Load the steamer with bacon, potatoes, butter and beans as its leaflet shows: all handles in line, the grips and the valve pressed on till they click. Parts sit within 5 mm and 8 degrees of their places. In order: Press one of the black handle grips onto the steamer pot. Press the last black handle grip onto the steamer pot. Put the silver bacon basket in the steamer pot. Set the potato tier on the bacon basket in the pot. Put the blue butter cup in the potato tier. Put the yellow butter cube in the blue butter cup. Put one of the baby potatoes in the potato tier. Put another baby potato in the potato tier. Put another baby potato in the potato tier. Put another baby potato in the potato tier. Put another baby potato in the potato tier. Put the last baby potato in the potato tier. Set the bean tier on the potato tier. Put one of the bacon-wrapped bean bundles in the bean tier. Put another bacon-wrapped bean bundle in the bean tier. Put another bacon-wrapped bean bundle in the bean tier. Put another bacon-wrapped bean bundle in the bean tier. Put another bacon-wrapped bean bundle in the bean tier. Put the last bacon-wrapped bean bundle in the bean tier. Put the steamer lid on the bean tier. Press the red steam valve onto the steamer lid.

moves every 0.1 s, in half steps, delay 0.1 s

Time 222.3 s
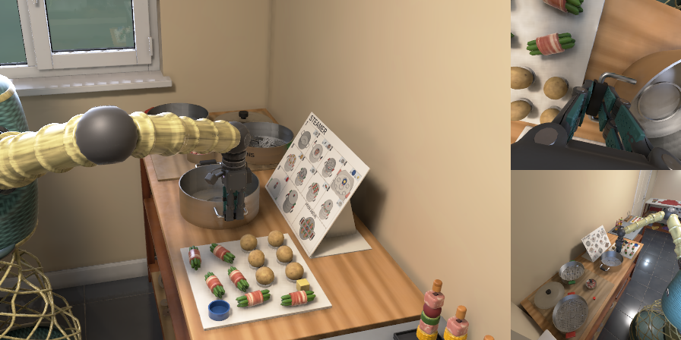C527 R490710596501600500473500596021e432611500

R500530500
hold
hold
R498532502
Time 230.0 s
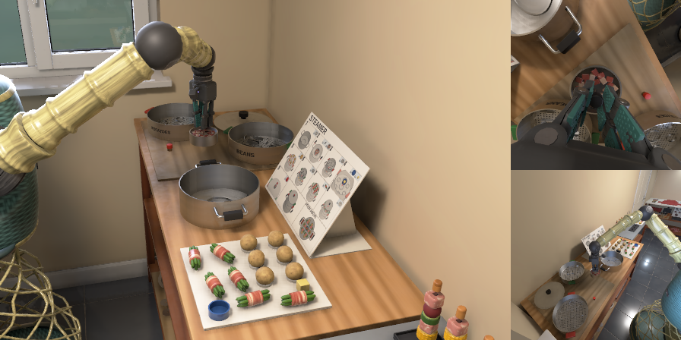C527 R463685703500600501422500563019e444591593

R526480392e501492398
R528488392e501498398
R528492392e499504398
R526502390e495510399
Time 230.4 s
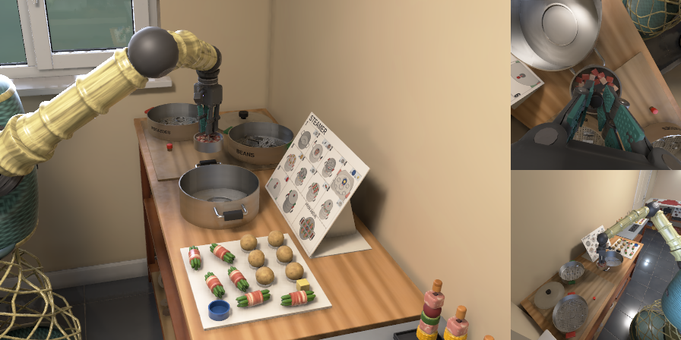C527 R469681680500600501422500563019e444588570

R528506390e493514399
R528516392e496520403
R527526396e497526407
R524544403e497534417
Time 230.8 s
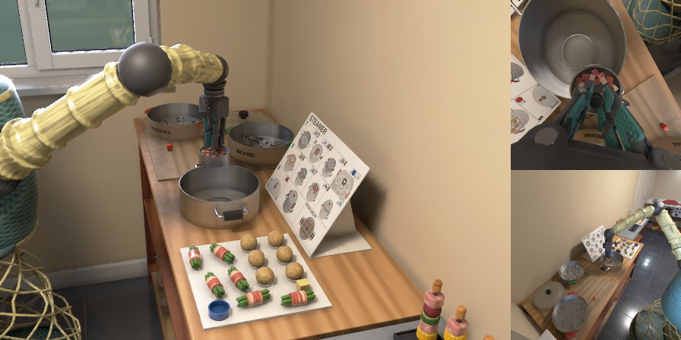C527 R475683656500600501422500563019e443592547

R522560411e499538429
R516576433e506540450
R509582457e513536473
R505568476e512526491
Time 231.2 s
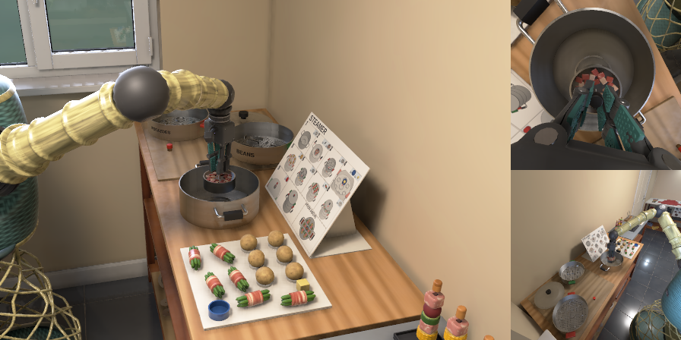C527 R479698639500600501422499563019e443600532

R500544492e510516500
R498524498
R498510500
hold
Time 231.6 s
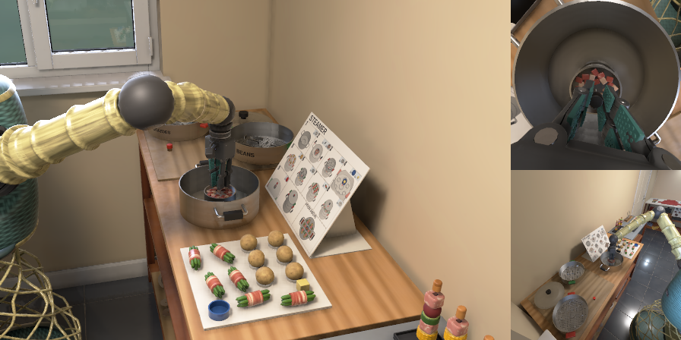C527 R479707637500600500422500563019e446604531

hold
hold
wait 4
R498510500
R496520501
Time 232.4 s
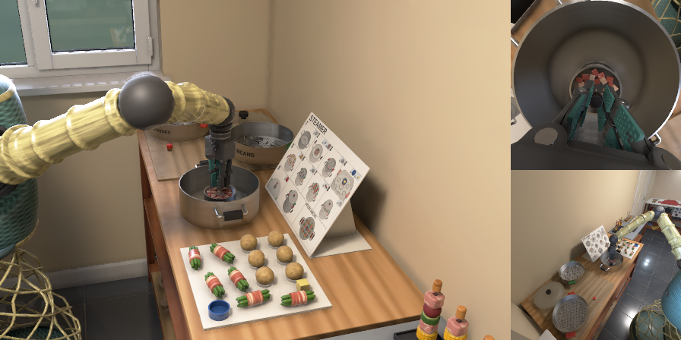C527 R479707637500600500422500563019e446604531

R498524500
R500518502
R498510502
hold
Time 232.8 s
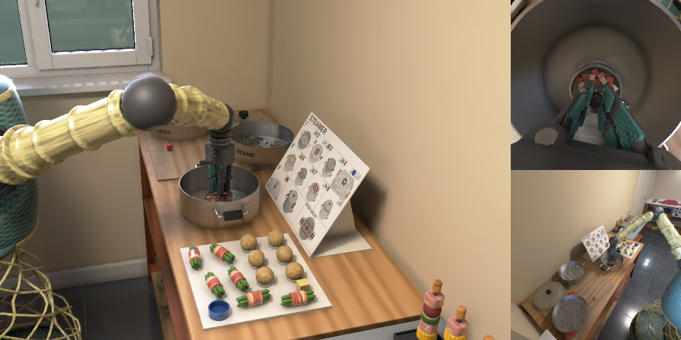C527 R479712637500600500422500563019e447605532

hold
hold
R500498500498500500511
hold
hold
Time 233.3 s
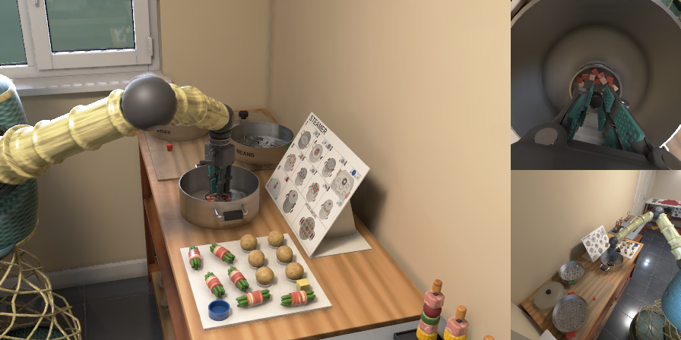C527 R479712637500600500422500563020e447605532

hold
R500496500
R500480500
R495460505e492492491
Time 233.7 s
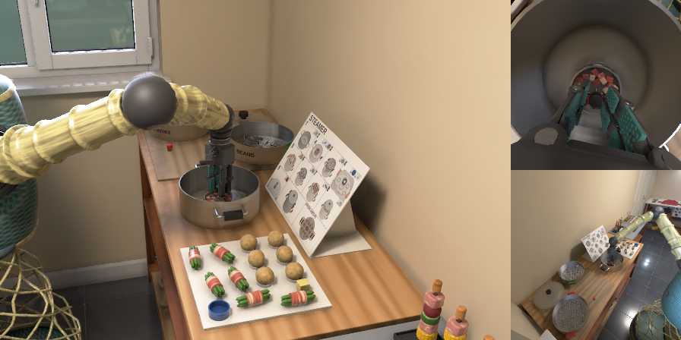C527 R479712637499600499422500563030e447605533

R483444528500492500500
R470440553500484500500
R459448576500476500500e499468553
R449462588500474500504e506476566
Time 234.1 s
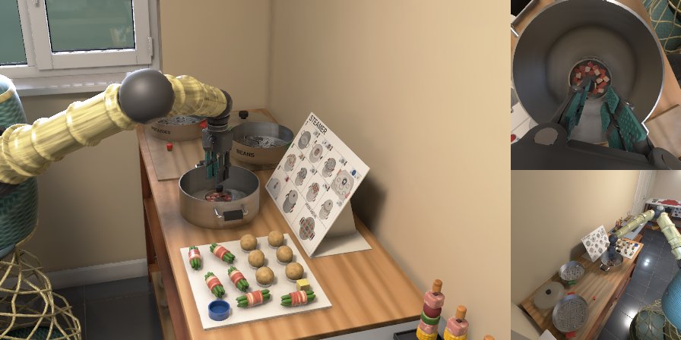C527 R476701642500600500419500558030e445601535

R446474593500472500500e510480576
R447480595500470500500e509482580
R447484595502470500500e507486582
R447486595502472500500e505488583
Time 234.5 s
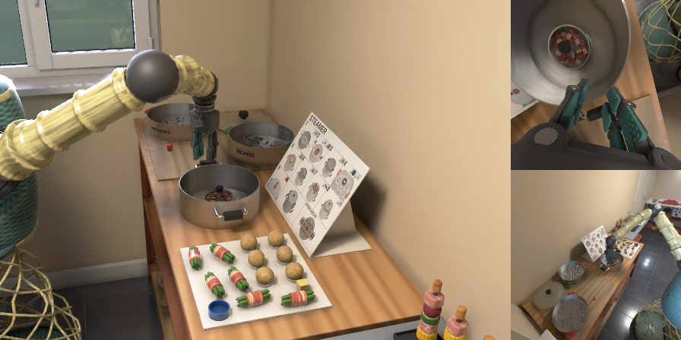C527 R465694662500600499408501540034e447596552

R447488595500472502500e504492587
R449490597500472502500e504496587
R449492597502472500500e502498587
R447494595502470500500e498500588
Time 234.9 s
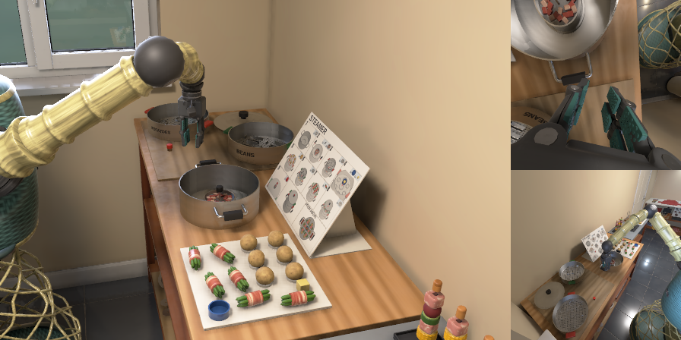C527 R454692683500600499402500519034e448593571

R447494595502470500500e496504589
R447494595502470500500e494508589
R447496595502472500500e490510590
R447498595500472502500e489512590
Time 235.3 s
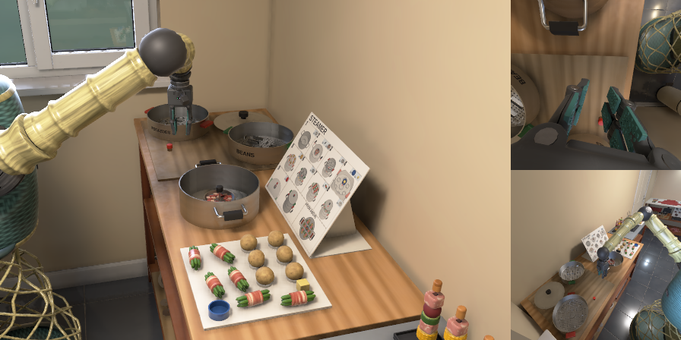C527 R442690704501600499400501496034e447594591

R447496595500472502500e487516591
R447500597502470500500e482518590
R447502595502470500500e480520590
R447502595502472500500e478522589
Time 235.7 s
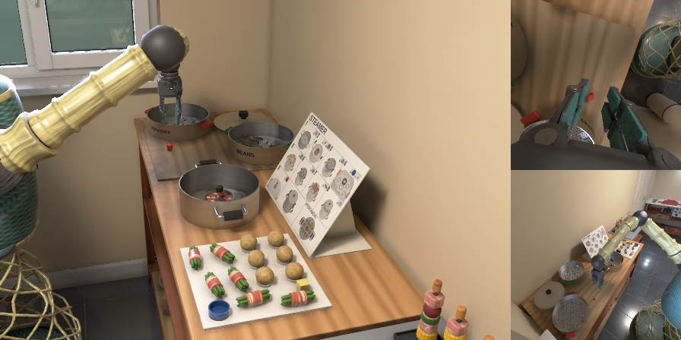C527 R430690726500600499403500474034e443597612

R449504595502472500500e474526589
R449510595502470500500e470530590
R447512595502470500500e466532589
R448518593502472500500e465536587
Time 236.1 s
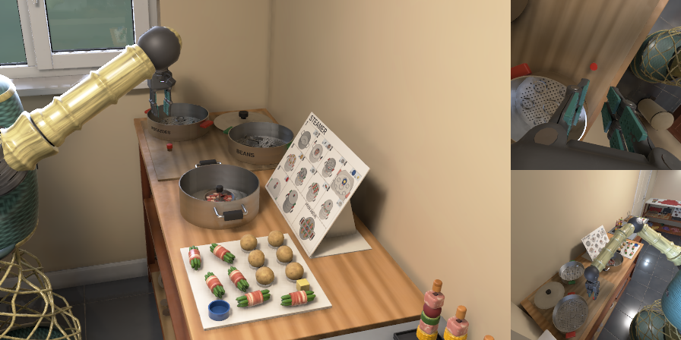C527 R419691747500600499411500454034e437603632

R453526586502474500500e466540581
R460536574502478500500e468542572
R474536549502486500500e479534547
R489530523502492500500e493522524
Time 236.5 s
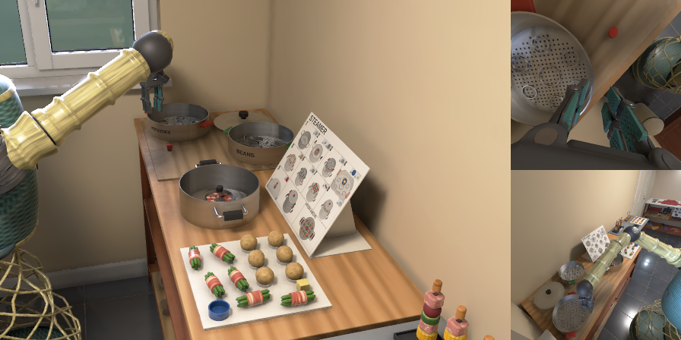C527 R408697765500600499422499437034e430612651

R497518505e500510508
R502508500e502504502
R502502500
hold
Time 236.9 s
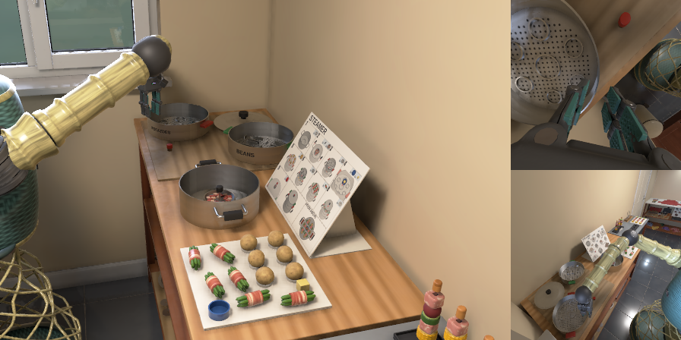C527 R407701768500600500425500434034e429615654

hold
hold
R502516500
R502536500
R502554500
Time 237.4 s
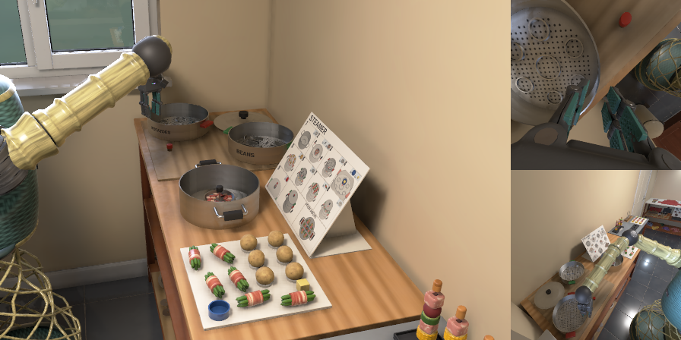C527 R407702768500600500425500434034e429615654

R502558500e508530509
R500550498e508528507
R500534498e505518505
R498516500
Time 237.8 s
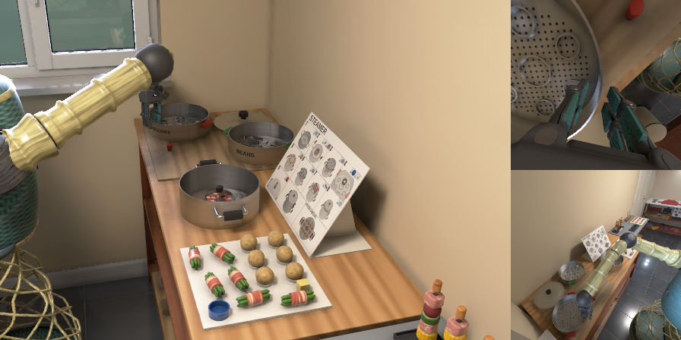C527 R408714768500600500425500434034e430621656

hold
hold
R500500500500500500466
hold
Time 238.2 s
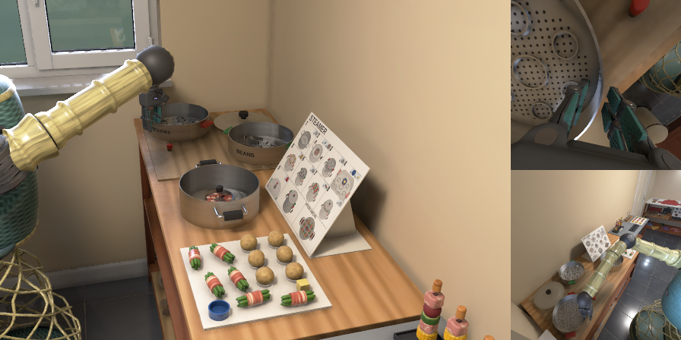C527 R407716768500600500425500434034e430622656

hold
hold
hold
hold
